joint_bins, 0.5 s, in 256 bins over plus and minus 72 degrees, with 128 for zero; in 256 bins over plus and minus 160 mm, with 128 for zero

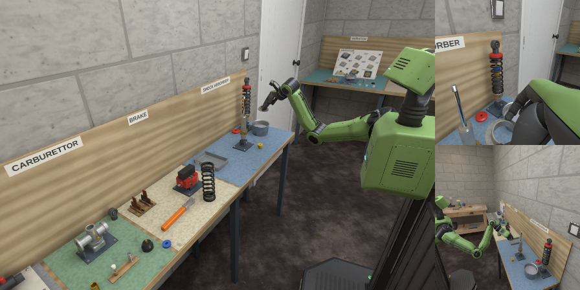R joints 48 33 106 -111 74, 598 -420 280, 56 5 -83, 18 -98 6, 25, tips 15 19 124, 16 73 126, 6 45 63, -10 43 56. Torso joints 577. Base. Camera 291 878 768, 37 -80 -48, -92 -40 -3

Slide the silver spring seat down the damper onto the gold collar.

168 121 73 143 95 25 128 128 128 128 128 128 128 128 128 128 128 128 128 128 128 128
